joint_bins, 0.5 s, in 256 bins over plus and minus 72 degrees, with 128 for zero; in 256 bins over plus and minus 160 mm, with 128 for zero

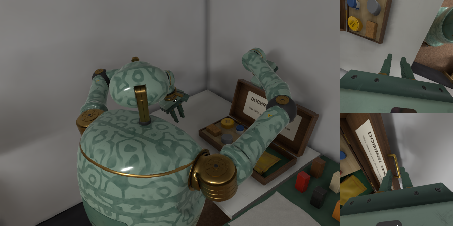R joints 111 18 -90 62 93 -99 6, 719 -182 283, 59 -23 -77, 72 -29 63, 24. L joints 105 44 -87 123 118 -100 3, 443 130 180, 21 -15 -97, -93 28 -25, 25. Torso joints 300. Base. Camera -436 -487 923, 66 50 -56, 56 -82 -7

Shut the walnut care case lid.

121 123 129 112 119 141 115 55 128 128 128 128 128 128 128 57 128 128 128 128
